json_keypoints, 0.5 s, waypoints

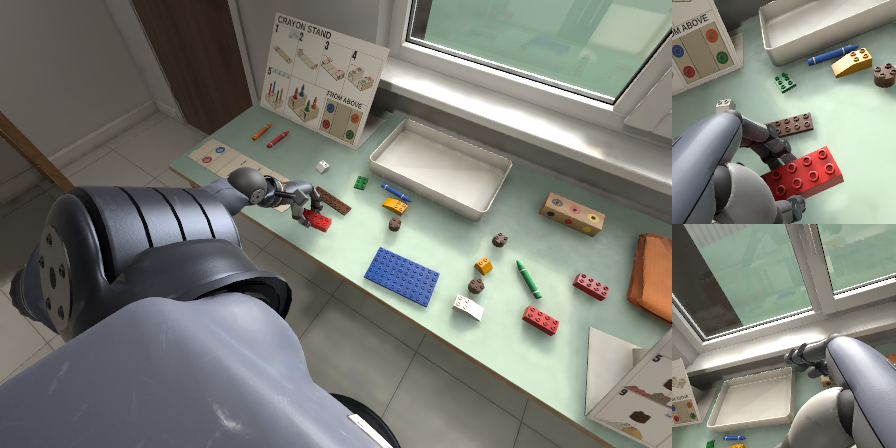R 501 -46 1235, 4 85 -53, 100 -2 3, 96, tips 15 -12 123, 21 106 124, 4 106 125, -13 107 122, -28 104 102. L 362 450 825, 10 -24 -96, -92 -38 0, 26, tips 15 -28 124, 24 -68 125, 7 -69 125, -10 -43 56, -22 -42 51. Base. Head 49 54. Camera 98 55 1455, 38 44 -81, 75 -66 0
{"right": {"points": [496.1, -148.2, 1298.6, 442.8, -44.9, 1233.4, 558.7, -47.7, 1237.4], "thumb": [14.9, -12.0, 123.1], "index": [21.1, 105.6, 124.2], "middle": [3.9, 106.3, 125.3], "ring": [-12.5, 106.7, 121.6], "little": [-28.1, 104.3, 102.2]}, "left": {"points": [349.6, 478.5, 940.6, 340.8, 440.7, 824.8, 382.9, 458.3, 824.8], "thumb": [15.4, -27.9, 123.8], "index": [24.0, -68.4, 125.3], "middle": [7.0, -68.7, 124.8], "ring": [-10.1, -43.1, 55.8], "little": [-21.9, -41.8, 50.8]}, "base": [0.0, 0.0, 0.000], "head": [0.849, 0.951]}

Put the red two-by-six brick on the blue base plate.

{"left": {"points": [350.5, 477.2, 941.0, 348.7, 442.2, 825.2, 376.8, 453.9, 825.2], "thumb": [17.4, -54.9, 113.8], "index": [22.1, -54.4, 121.3], "middle": [6.0, -55.6, 119.8], "ring": [-10.3, -43.4, 55.7], "little": [-21.3, -41.2, 51.2]}, "base": [0.0, 0.0, -0.072]}
